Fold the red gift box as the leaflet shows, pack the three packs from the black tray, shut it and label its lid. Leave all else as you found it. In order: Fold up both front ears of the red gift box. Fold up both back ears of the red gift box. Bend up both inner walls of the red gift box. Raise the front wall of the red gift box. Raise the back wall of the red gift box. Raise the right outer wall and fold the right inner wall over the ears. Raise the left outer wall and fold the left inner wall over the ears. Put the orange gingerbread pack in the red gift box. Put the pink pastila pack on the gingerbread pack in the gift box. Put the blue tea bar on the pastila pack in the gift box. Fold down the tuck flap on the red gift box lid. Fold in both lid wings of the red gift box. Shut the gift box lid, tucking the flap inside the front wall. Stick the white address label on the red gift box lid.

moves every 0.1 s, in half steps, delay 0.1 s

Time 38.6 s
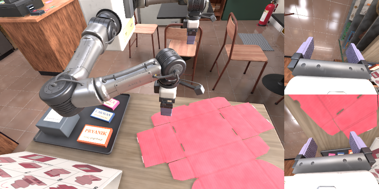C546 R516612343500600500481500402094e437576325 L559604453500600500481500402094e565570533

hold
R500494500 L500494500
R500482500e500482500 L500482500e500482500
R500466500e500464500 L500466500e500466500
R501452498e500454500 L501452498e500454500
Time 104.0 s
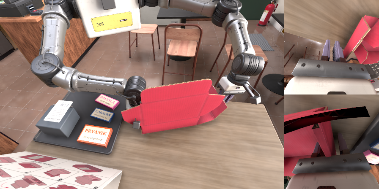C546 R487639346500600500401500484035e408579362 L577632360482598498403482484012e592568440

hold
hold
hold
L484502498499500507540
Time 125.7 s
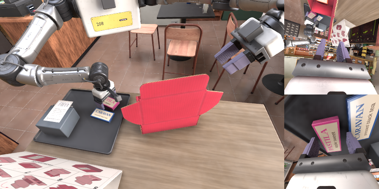C546 R444638371491599504450499414079e368578364 L549563333430571492516505401035e579544417

hold
R499516504506500499497
R498514506506500499490
R499504507
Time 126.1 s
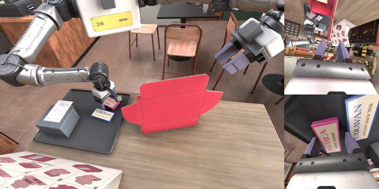C546 R444638371490600502449497414068e369578364 L549563333430571492516505401035e579544417

R500496510e500492497
R500498510
R500506503
R500512500
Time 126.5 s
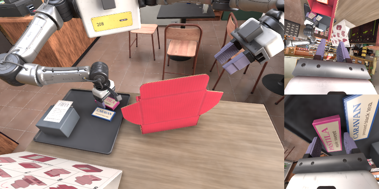C546 R444638372491599504449499414065e369577364 L549563333430571492516505401035e579545417

R500518500
hold
hold
hold
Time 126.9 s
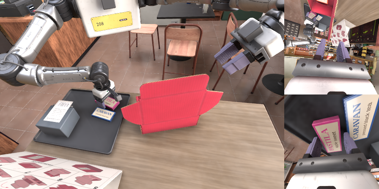C546 R444638372491600503449498414065e369577364 L549563333430571492516505401035e579544417

R500500503
R496488505
R486486512
R475494516
R480506512
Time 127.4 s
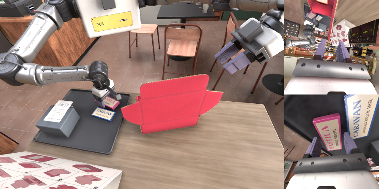C546 R443636373491599505449499414065e367576364 L549563333430571492516505401035e579545417

R492514507
R500518500
R501518498
R500510500
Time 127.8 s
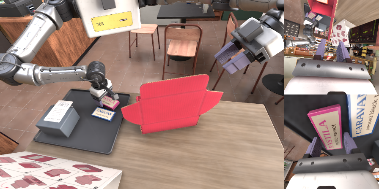C546 R441639375491599505449500414065e365578365 L549563333430571492516505401035e579545417

R500504500
hold
hold
R500500500500500500497
R500500500500500500496
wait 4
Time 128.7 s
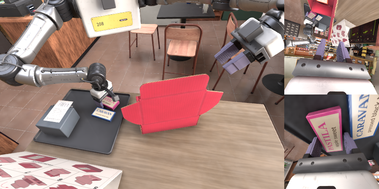C546 R441640375491599505449500414065e365578366 L549563333430571492516505401035e579545417

hold
R500500500500500500497
hold
R500500500500500500497
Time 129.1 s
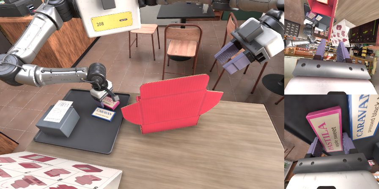C546 R441640375491599505449500414058e365578366 L549563333430571492516505401035e579545417

hold
R500500500500500500497
hold
hold
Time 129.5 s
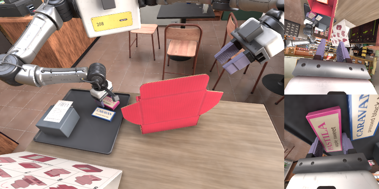C546 R441640375491599505449500414053e365578366 L549563333430571492516505401035e579545417

R500496500
R500480500
R503460500
R517440491
R534428476500496500500
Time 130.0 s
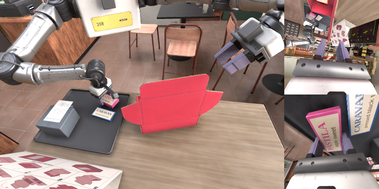C546 R441634374491599505449500414053e365576365 L549563333430571492516505401035e579545417

R550434455500474500500
R559448434500452500500
R563462420500442500500e567458476
R568470413500440500500
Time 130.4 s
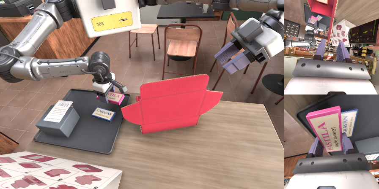C546 R454621361490599503476500403053e377567359 L549563333430571492516505401035e579545417

R571474419500438500500
R577476431500442500500
R589484455500464500500
R599492481498486499500
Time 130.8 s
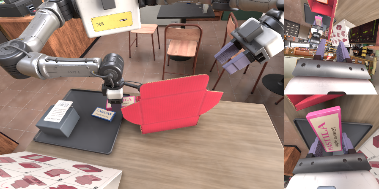C546 R470616347489599499513501401053e394562357 L549563333430571492516505401035e579545417

R607498503
R611500514e611498514
R610506518
R603512515
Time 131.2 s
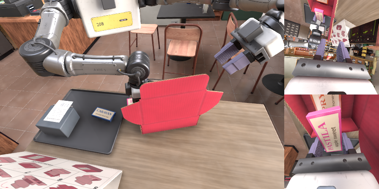C546 R493616348489599499515500401053e417562359 L549563333430571492516505401035e579545417

R584530513
R563550511
R535574507500500500500
R515584504
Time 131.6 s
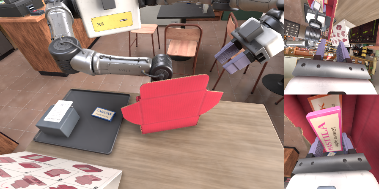C546 R506623350489599499515500401053e430566364 L549563333430571492516505401035e579545417

R502570501
R500544500e507516508
R501518498
hold
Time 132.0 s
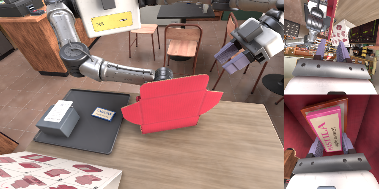C546 R507636350489599499515500401054e434573368 L549563333430571492516505401035e579545417

hold
hold
R499502502500500500510
hold
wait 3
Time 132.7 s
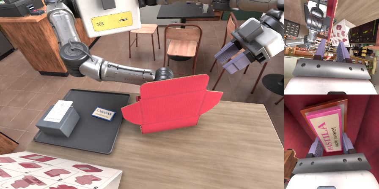C546 R507636350489599499515500401058e434573368 L549563333430571492516505401035e579545417

hold
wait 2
R500486500
R501462498
R498444499
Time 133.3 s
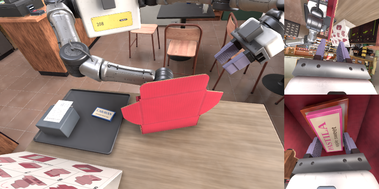C546 R507635351489599499515500401063e434572368 L549563333430571492516505401035e579545417

R494438498
R484442498
R468446495
R448460492
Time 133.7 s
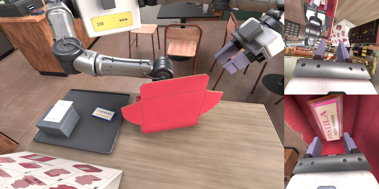C546 R506623350489599498515500401063e431566365 L549563333430571492516505401035e579545417

R430474489
R419488487e416486475
R411496487
R407502488
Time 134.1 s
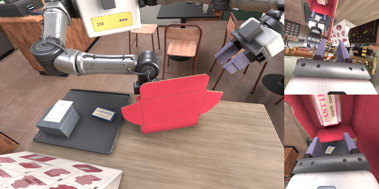C546 R492617348490599498515500401063e417563359 L549563333430571492516505401035e579545417

R408504491
R406512497500512500500
R404520506500530500500
R402528518502542501500e407512506
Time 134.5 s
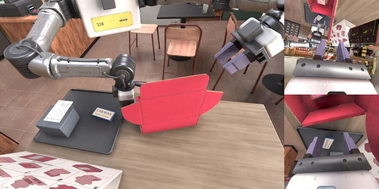C546 R473618346490599498512500401063e397563357 L549563333430571492516505401035e579545417

R402532522502546501500
R400534523500548500500
R400536523500548500500
R421528520500538500500
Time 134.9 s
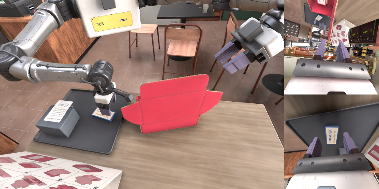C546 R452624350490599502480500402063e376567359 L549563333430571492516505401035e579545417

R463512509
R494502501502504501500
hold
R500500500500500500500
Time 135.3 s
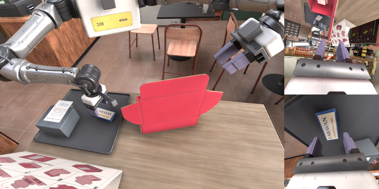C546 R442627353490599504463500407063e366569362 L549563333430571492516505401035e579545417

hold
hold
R503524502500500500503 L480518500
R505544504 L460538499
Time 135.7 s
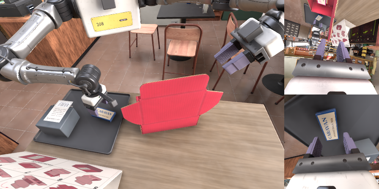C546 R442628353490599504463500407063e366569363 L549563333430571492516505401035e579545417

R501548506 L450548499
R499536502 L450546499
R501530498 L451544497502502501500e495516493
R501526498 L456542498
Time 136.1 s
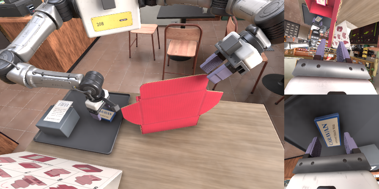C546 R442636354490599504463500407066e367573363 L539572333430571492516505401035e579549417

R500518500 L471526498
L490510500
hold
hold
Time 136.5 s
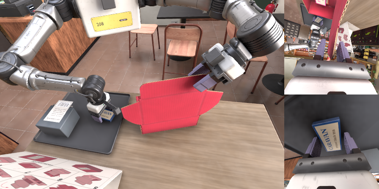C546 R442640354490599504463500407066e368575364 L533578332429571494515506401035e578551416

hold
R500500500500500500497
R500500500500500500496
L500500500
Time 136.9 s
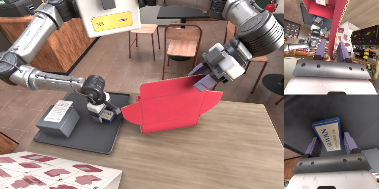C546 R442640354490599504463500407066e368575364 L533577332429571494515506401035e578551416

R500500500500500500497
hold
R500500500500500500497
hold
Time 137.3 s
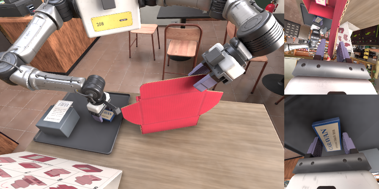C546 R442640354490599504463500407056e368575364 L533577332429571494515506401035e578551416

R500500500500500500497
hold
R500500500500500500497
hold
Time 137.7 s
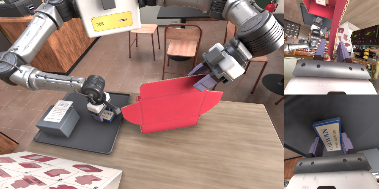C546 R442640354490599504463500407053e368575364 L533577332429571494515506401035e578551416

hold
R500496500
R500480500
R503460500e498474493
R517440495e510464487
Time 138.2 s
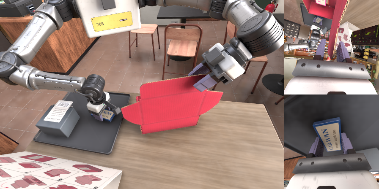C546 R442638354490599504463500407052e368575364 L533577332429571494515506401035e578552416

R533428490500496500500
R548434484502480501500
R556450480502462501500
R561462477500454500500
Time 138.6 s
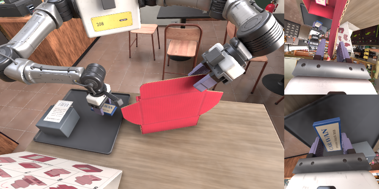C546 R448625352490599503469500405052e373567360 L533577332429571494515506401035e578551416

R563468475500452500500
R568474477500452500500
R578478482500456500500
R592484493500472500500
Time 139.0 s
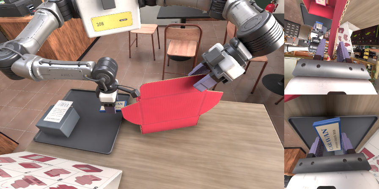C546 R461618347489599500503500400052e386563357 L533577332429571494515506401035e578551416

R606492504e603492502
R617496513e615494509
R622500517498500499500e620500518
R620504518e620508528
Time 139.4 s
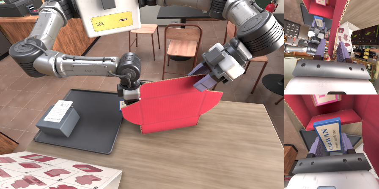C546 R483616347489599499515501401052e408562358 L533577332429571494515506401035e578551416

R612512516e612508535
R589526513e592512534
R565542511
R536554506
